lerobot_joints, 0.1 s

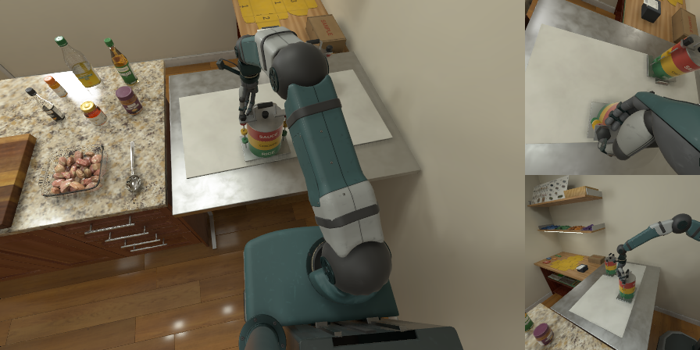R joints -15 57 67 57 43, 637 190 243, -53 28 -80, 71 -37 -60, 26, tips 15 27 124, 24 67 125, 6 67 125. Torso joints 881. Base. Head -4 62. Camera 3 168 934, 47 -3 -88, -7 -100 0
{"j1.pos": -15.0, "j2.pos": 56.5, "j3.pos": 66.7, "j4.pos": 56.6, "j5.pos": 42.7, "grip.pos": 27, "thumb_x.pos": 15.4, "thumb_y.pos": 26.8, "thumb_z.pos": 124.0, "index_x.pos": 23.7, "index_y.pos": 67.3, "index_z.pos": 125.2, "middle_x.pos": 6.2, "middle_y.pos": 67.3, "middle_z.pos": 125.5, "t1.pos": 881.4, "forward.pos": 0.0, "left.pos": 0.0, "turn_left.pos": 0.0, "pan.pos": -4.3, "tilt.pos": 62.2}

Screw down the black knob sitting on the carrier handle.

{"j1.pos": -16.5, "j2.pos": 59.7, "j3.pos": 60.4, "j4.pos": 59.6, "j5.pos": 15.2, "grip.pos": 27, "thumb_x.pos": 15.5, "thumb_y.pos": 26.5, "thumb_z.pos": 124.0, "index_x.pos": 23.6, "index_y.pos": 67.3, "index_z.pos": 125.1, "middle_x.pos": 6.2, "middle_y.pos": 66.7, "middle_z.pos": 125.6, "t1.pos": 881.4, "forward.pos": 0.2, "left.pos": 0.0, "turn_left.pos": 0.0, "pan.pos": -4.2, "tilt.pos": 62.2}
